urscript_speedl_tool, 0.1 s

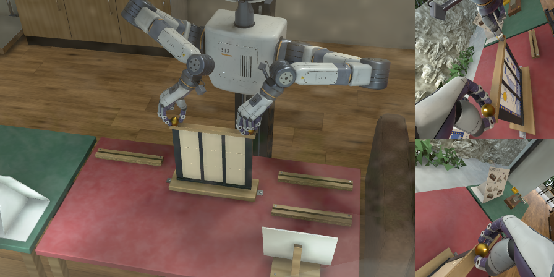R -156 1124 1448, 0 100 0, -98 0 -19, 23, tips 15 22 124, 23 61 125, 6 61 126, -10 40 66, -21 39 60. L 97 1123 1391, 0 100 0, 93 0 38, 22, tips 16 -25 125, 24 -61 126, 6 -61 126, -10 -40 66, -21 -39 60. Base. Camera 1419, -2 64 77, 100 4 0

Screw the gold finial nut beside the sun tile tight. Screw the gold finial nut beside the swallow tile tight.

speedl(in_tool([0.000, 0.000, 0.000, 0.00, 0.00, 0.00]), a=5) # right
rq_move(200) # right
set_thumb([0.000, 0.000, 0.000]) # right
set_index([0.000, -0.011, 0.000]) # right
set_middle([0.000, 0.000, 0.000]) # right
set_ring([0.000, 0.000, 0.000]) # right
set_little([0.000, 0.000, 0.000]) # right
speedl(in_tool([0.000, 0.000, 0.000, 0.00, 0.00, 0.00]), a=5) # left
rq_move(245) # left
set_thumb([0.010, -0.112, -0.061]) # left
set_index([-0.010, 0.051, -0.034]) # left
set_middle([-0.009, 0.044, -0.031]) # left
set_ring([0.000, 0.000, 0.000]) # left
set_little([0.009, 0.008, -0.012]) # left
set_base([0.000, 0.000, 0.00])
